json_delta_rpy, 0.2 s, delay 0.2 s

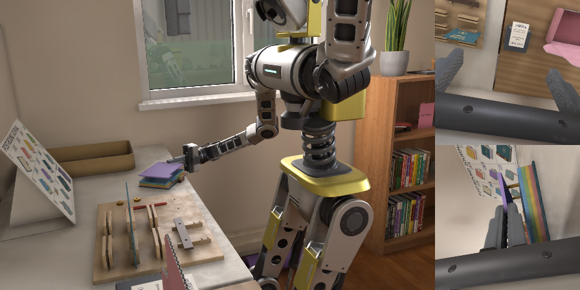R 336 -489 43, 93 36 0, 0 0 -100, 4. L 391 266 527, 0 0 -100, 0 100 0, 110. Base. Camera 494 909 504, -24 -93 -27, -97 26 -4

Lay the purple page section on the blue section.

{"right": {"position": {"x": 0.0, "y": 0.0, "z": -0.8}, "grip": 0.00}}
